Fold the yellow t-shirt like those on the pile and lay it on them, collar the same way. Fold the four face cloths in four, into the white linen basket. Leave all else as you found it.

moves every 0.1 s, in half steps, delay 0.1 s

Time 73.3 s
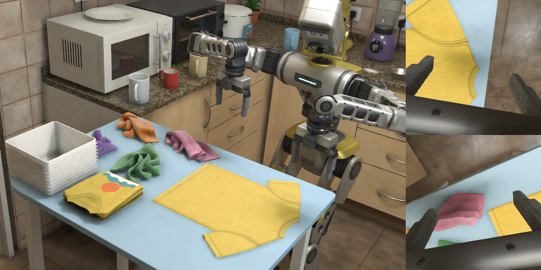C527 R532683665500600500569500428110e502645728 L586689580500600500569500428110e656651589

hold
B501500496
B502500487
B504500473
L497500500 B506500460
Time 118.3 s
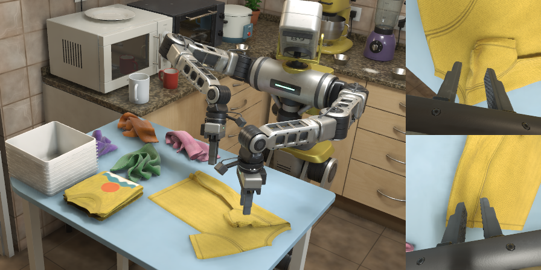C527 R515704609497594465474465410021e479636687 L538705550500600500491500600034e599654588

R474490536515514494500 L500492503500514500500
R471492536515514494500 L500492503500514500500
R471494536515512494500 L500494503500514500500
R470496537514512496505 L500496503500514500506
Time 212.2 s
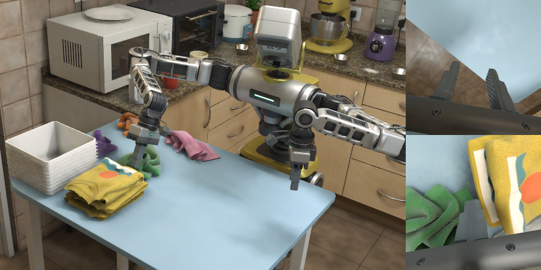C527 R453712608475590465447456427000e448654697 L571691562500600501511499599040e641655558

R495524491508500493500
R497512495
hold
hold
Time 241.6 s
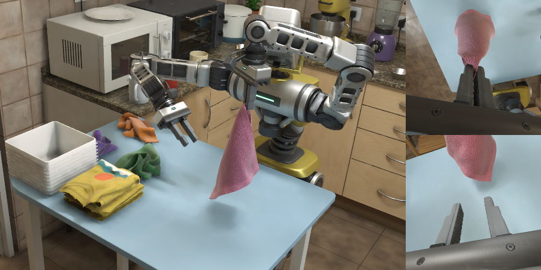C527 R499686606561557444433499426032e449662706 L535640574501600500453501588004e604605578

R531498494483504483500e503510512 L498498499500468500500
R531500494484504482500 L497498500500468500500
R532500492485502483500 L497498500500468500500e500490513
R533498491485502483500 L497498500500468500500
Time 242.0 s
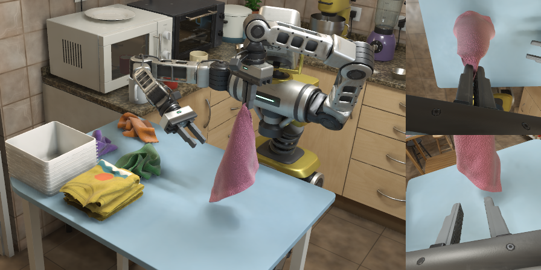C527 R506686605565542437431499428032e449664708 L534639574500600500434500575004e604604580

R533498491483504483500 L498498499500468500500
R532498492484504482500 L498500499500468500500
R533498491485502483500 L498498499500468500500
R533500491484502485494 L497498500500470500500
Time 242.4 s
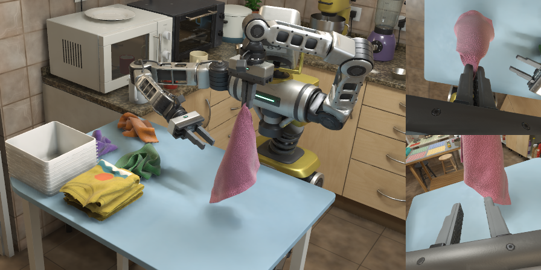C527 R513685603568526432429500429032e449669708 L534639574500600500418500558004e604602582

R526500493487502487500 L497498500500476500500
R518500494492502491500 L498500499500482500500
R510500498 L500500500
R503500500498500499500
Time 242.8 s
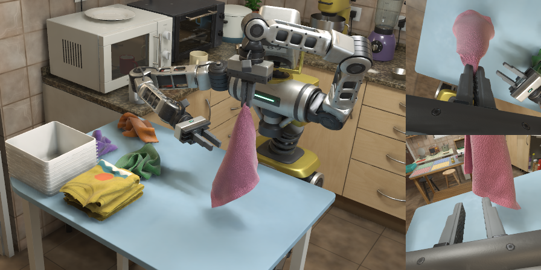C527 R518685601569515429428500430026e450675706 L534639574500600500410500544004e603601583

hold
hold
hold
hold
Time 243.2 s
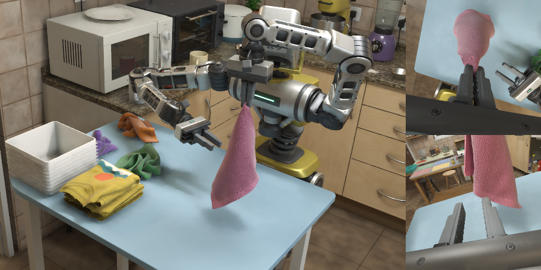C527 R518685601569514429428500430026e450676706 L534639574500600500410500544004e603601583

hold
hold
hold
hold
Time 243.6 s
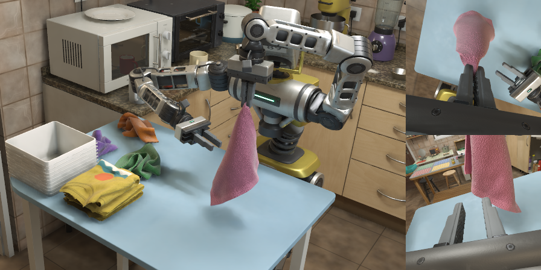C527 R518685601569514429428500430026e450676706 L534639574500600500410500544004e603601583

hold
hold
hold
hold
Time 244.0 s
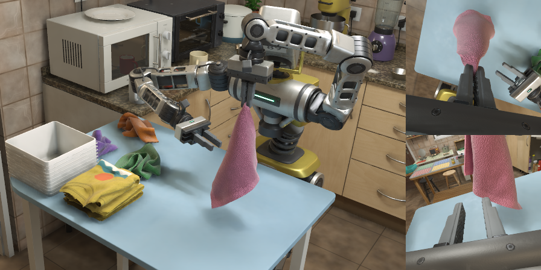C527 R518685601569514429428500430026e450676706 L534639574500600500410500544004e603601583

hold
hold
hold
hold
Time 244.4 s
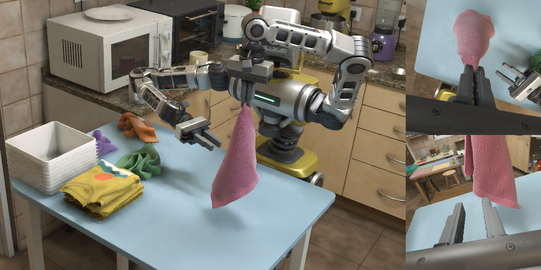C527 R518685601569514429428500430026e450676706 L534639574500600500410500544004e603601583

hold
hold
hold
R511500493498504499500
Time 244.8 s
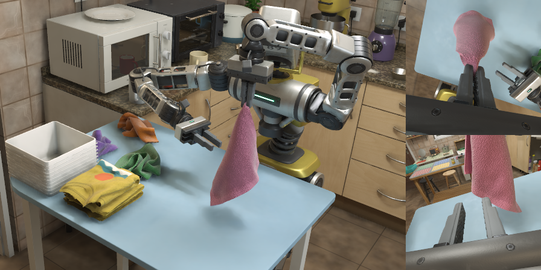C527 R518685601569514429428500430026e450676706 L534639574500600500410500544004e603601583

R521500486498508499500
R533498481498510499500
R540496478497512498500
R542496477497514498500
